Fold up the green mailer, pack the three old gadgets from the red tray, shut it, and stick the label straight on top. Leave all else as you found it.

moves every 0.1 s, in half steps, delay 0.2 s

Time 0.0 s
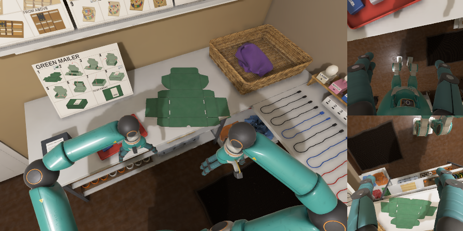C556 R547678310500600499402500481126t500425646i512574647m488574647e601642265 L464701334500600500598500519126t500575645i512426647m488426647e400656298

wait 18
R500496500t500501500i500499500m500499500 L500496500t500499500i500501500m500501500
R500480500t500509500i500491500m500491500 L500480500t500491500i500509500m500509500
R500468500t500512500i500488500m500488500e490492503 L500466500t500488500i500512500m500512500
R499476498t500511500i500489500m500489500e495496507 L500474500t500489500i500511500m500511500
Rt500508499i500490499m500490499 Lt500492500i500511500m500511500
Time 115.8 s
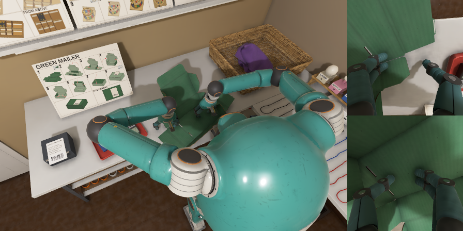C556 R546729405492599512407497464043t500469644i512528646m488529647e624662410 L495727387495599516405500469075t500547646i512455647m488455646e441647333

Rm500501500 L540502516
L537500506
L540500499t500492500
Rt500500501 L539502489t500489501
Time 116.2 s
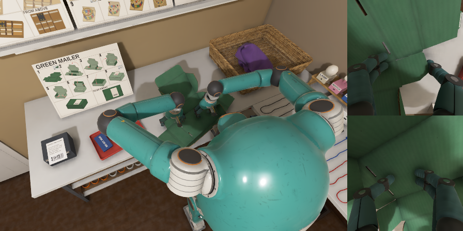C556 R546729405492599512407497465044t500468644i512527646m488530647e624662410 L504727392494599516405499468083t500555645i512455647m488455646e449651342

L536504482t500486501
Rt500501501m500499500 L520504487t500486501
Rt500502501
Ri500501500m500498499 Lt500495500
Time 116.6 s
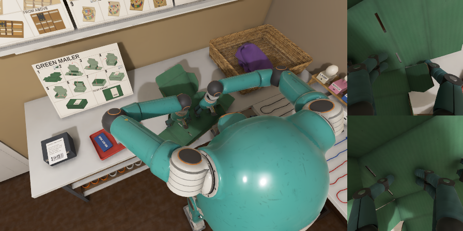C556 R546729406492599512406497465044t500468644i512528646m488530647e624662410 L510727389494599516405500469074t500546645i512455647m488455646e450652344

Lt500498500
L496498505t500501500i500504496m500504496
Ri500500501 L481472524495500498500t500503500i500512486m500512486
Rt500502501 L462442540492500497500t500504500i500512485m500513485
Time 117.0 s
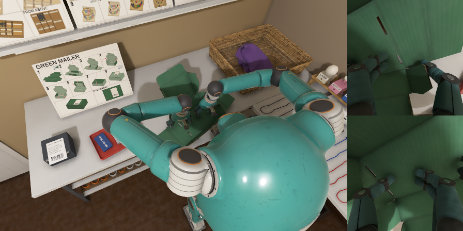C556 R546729406492599512406497465043t500468644i512528645m488528646e624662410 L510727388495599516405500469069t500541646i512455647m488455646e450652344

L453424536489500497500t500499500i500502500m500502500
Rt500503501 L450424521487500496500t500489499i500499509m500499509
L435444509487500496500t500476489i500508502m500508502e472452476
L419470499487500497500t500472486i500517495m500517495
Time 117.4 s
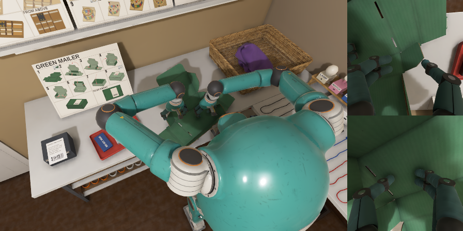C556 R546729406492599512406497465043t500468644i512528645m488528646e624662410 L502714394497599510405500469061t500543646i512465638m488465637e448644343

L409496493489500497500t500509498i500497496m500497496
L412514496493500495500t500515499i500494494m500494494
L436532506506500495500t500514497i500493494m500493494
L462542518521502493500t500503494i500499494m500499494
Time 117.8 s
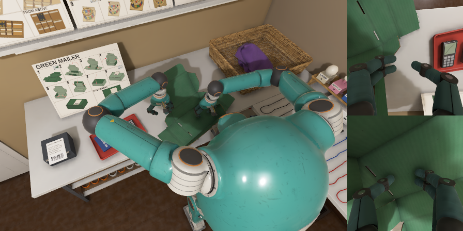C556 R546729406492599512406497465043t500468644i512528646m488528646e625663410 L485709393500600502405501469039t500528638i512472637m488472637e441637335

L477548525529502492500t500499494i500501497m500501497
Rt500502501 L486546530529502492500t500497497i500501500m500501500
L492530520520502494500t500492498i500506498m500506498
L497510508t500499499i500500499m500500499
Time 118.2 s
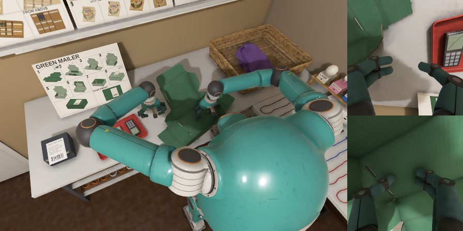C556 R546729406492599512407496465043t500468644i512528646m488528646e625663410 L477717397505598518405511471048t500534632i512469631m488469631e436641326

Lt500501499m500499500
hold
L501504497500498500500t500501499
L514512475500488500500
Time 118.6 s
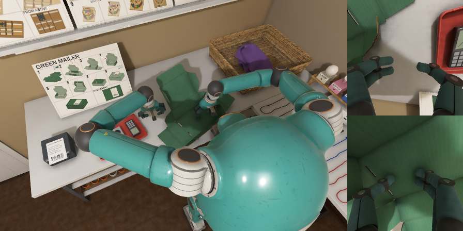C556 R546729406492599512407496465043t500468644i512528646m488528646e625663410 L477719399507597524405514472045t500532630i512470630m488470630e436643324

L526522450500478500500
L531526439500474500500
L532526436500472500500
L532526436500472500500e498514483
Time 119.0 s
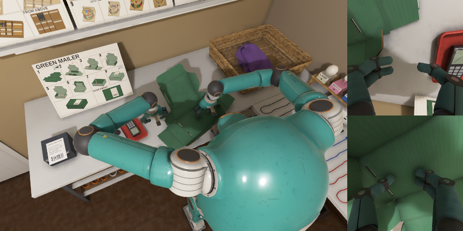C556 R546729406492599512407496465043t500468644i512528646m488528646e625663410 L480722391504597525408514462046t500532629i512469630m488469631e435644321

L532526436499474498500i500499501e500520487
L535528432497474499500e501530488
L533536433496476500500e505540493
Rt500503501 L518536461495484503500
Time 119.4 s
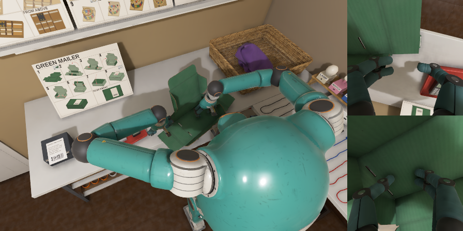C556 R546729406492599512407496465043t500468644i512528646m488528646e625663410 L489726375500596527420516442046t500532629i512469630m488469629e433649315

L505526493
L501520502498500501500
L499518503
L499512503
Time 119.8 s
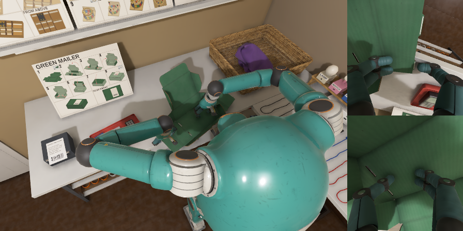C556 R546729406492599512407496465043t500468644i512528646m488528646e625663410 L491732370497597525424514436046t500532629i512469631m488469631e434654315

hold
L499508503
Lt500501502
Li500501500
L506510508
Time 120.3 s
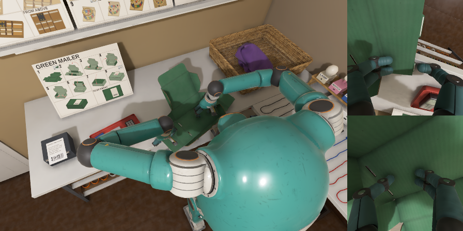C556 R546729406492599512407496465043t500468644i512528646m488528646e625663410 L491733370496597525424513436046t500532628i512469630m488469631e435655315

L513510516t500501503
L517512520t500500503
L519514519i500499501
L522516520t500497503
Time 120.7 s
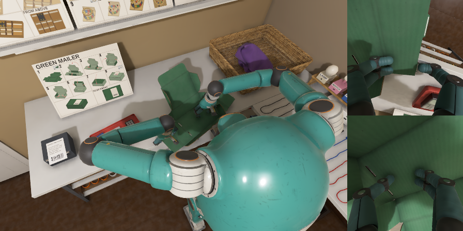C556 R546729406492599512407496465043t500468644i512528646m488528646e625663410 L493733371496597524424512436047t500534628i512470630m488469631e436656317

L524516524t500494503
L520518521t500490503
L516518519t500486503
Lt500483503
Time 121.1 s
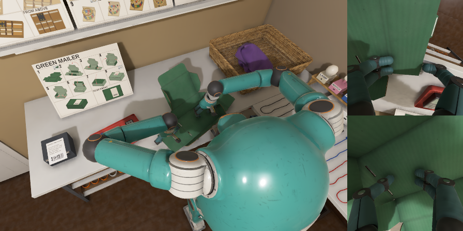C556 R546729406492599512407497465043t500468644i512528646m488528646e625663410 L495733373494597522424510436056t500543629i512470631m488469631e438657321

Lt500481502i500498500
L515518515t500479502
L512510514t500477501
L509502513t500476500i500501500
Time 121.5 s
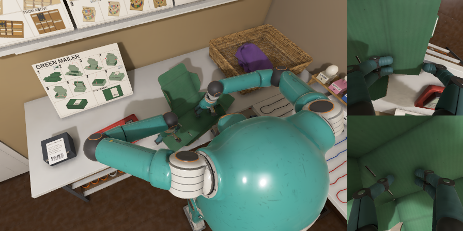C556 R546729406492599512407497465043t500468644i512528646m488528646e625663410 L495733373493597522424509435056t500542630i512469631m488469631e438657322

L512498514i500501500
L514496518t500479497
L515496517
L517492516t500481494
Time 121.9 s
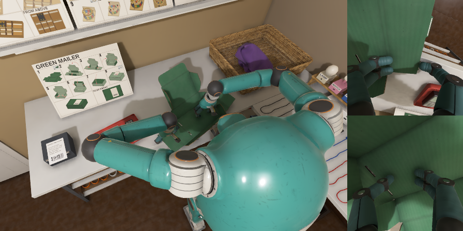C556 R546729406492599512406497465043t500467644i512527645m488528646e625663410 L494732373494597522424510436050t500536634i512469631m488469631e437656321

L516488514t500482493
L516484514t500482491
L513486511t500492493
L503490505t500509500
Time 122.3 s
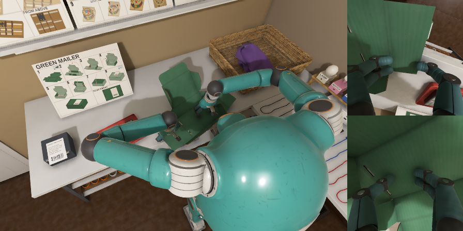C556 R546729406492599513407497465044t500466644i512526645m488528646e625663410 L496729375497597525424514436037t500523631i512469631m488469631e437656321

Rt500504501 L499494503t500513502
Lt500511502
hold
hold
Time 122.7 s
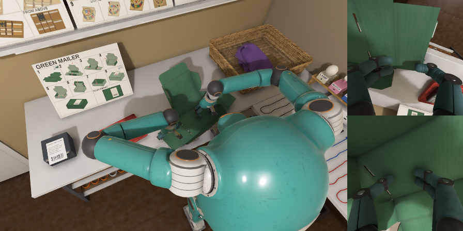C556 R546729406492599513407497464044t500466644i512526645m488528646e625663410 L497727375497597525424514436043t500530629i512469631m488469631e437655322

hold
hold
L499504498
hold
hold
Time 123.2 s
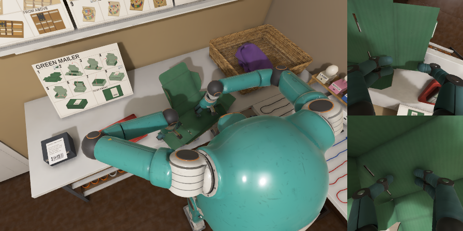C556 R546729406492599513407497465044t500466644i512526645m488528646e624663410 L497727375497597525424514436046t500532629i512469631m488469631e437655322

hold
L499482503
L499466503
L499476503
hold
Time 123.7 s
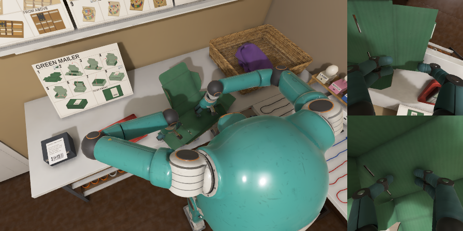C556 R546729406492599513407497465044t500466644i512526645m488528646e624663410 L497726375497597525424514436046t500532629i512469631m488469631e437654322

L498500501
hold
L496502500
L476502497500506500500
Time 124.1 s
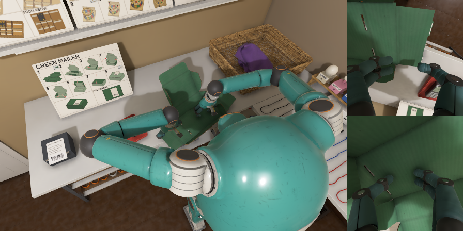C556 R546729406492599513407497464044t500466644i512526645m488528646e624663410 L497722375497597525424514436046t500532629i512469631m488469631e436652322

L459508490500510500500
L469532492
L488556499
L499550503e506522503
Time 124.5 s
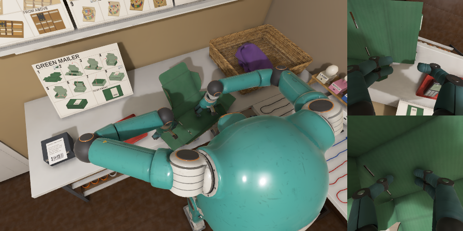C556 R546729406492599513407497464044t500466644i512526645m488528646e624662410 L491725373498597525421514440046t500532629i512469631m488469631e434650316

L500532500
L499520503
L498520501
hold
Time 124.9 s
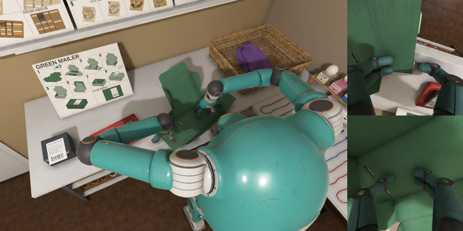C556 R546729406492599513407497464044t500466644i512526645m488528646e624662410 L491733373498597525421514440046t500532629i512469631m488469631e435653316

Lt500500502
hold
hold
L508512507t500501503
L514512513
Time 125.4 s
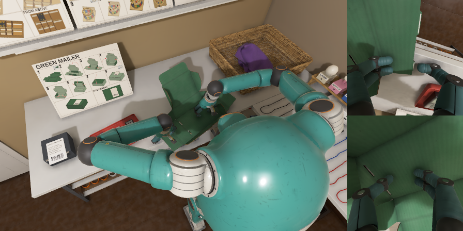C556 R546729406492599513407497464044t500466644i512526645m488528646e624662410 L491733373497597525421513440045t500532628i512469630m488469631e435654317

L520512517
L521512518t500500503i500499501
L524514519501502497500t500498504
L524514521i500498501
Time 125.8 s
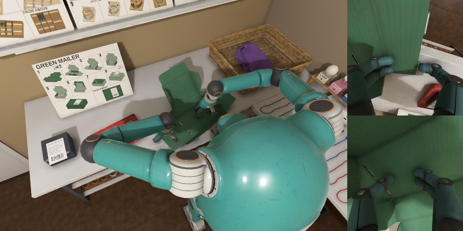C556 R546729406492599513407497464044t500466644i512526645m488528646e624662410 L493733375496597524421512440048t500535628i512470630m488469631e436655319

Lt500492503
Rt500506500 L517516516t500488503i500499501
Lt500485502i500501500
Lt500483502i500501500
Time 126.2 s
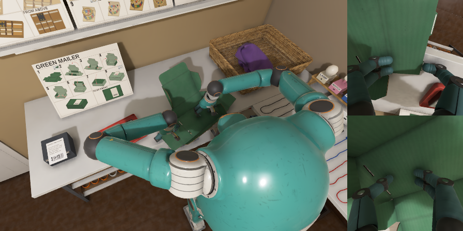C556 R546729406492599513407498464044t500465644i512525645m488528646e624662410 L494733376495597522421510439056t500542630i512469631m488469631e438657323

L514516513t500481501i500500499
Ri500502501 L511508512t500479501
Rm500499500 L510500511t500478500
L512496514t500478498
Rt500507500 L515496515t500479496
